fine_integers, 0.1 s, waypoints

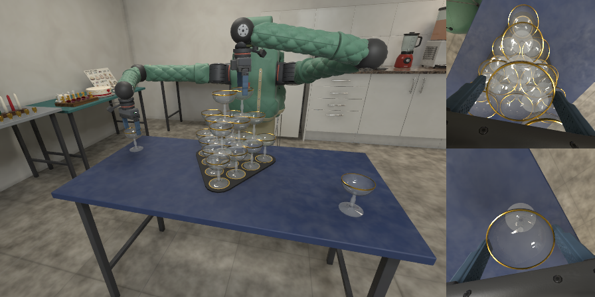R 665 -540 826, 1 0 -100, -34 -94 0, 91. L 691 50 1055, 0 0 -100, 93 38 0, 102. Base. Camera 1589 241 1220, -87 -27 -42, -28 96 -3
66490,-53960,82620,-30941,5387,-97,9123,69102,4961,105533,17496,26080,65,10217,0,0,0

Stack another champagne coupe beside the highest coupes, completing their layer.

66488,-54029,82469,-30957,5394,5,8351,69136,4951,105464,17534,26095,92,9916,-5,-9,-1
